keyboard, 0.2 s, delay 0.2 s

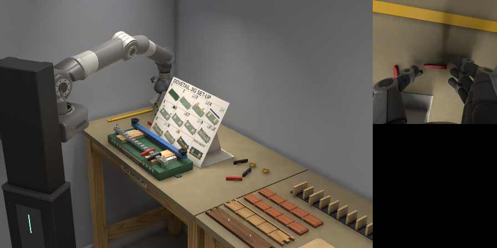R -106 1006 2464, 0 100 0, 76 0 65, 77, tips 0 -51 176, 30 48 178, 0 49 178, -30 48 178. Base. Camera 1053, 0 40 91, 100 0 0

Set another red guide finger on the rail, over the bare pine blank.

> f7 x1
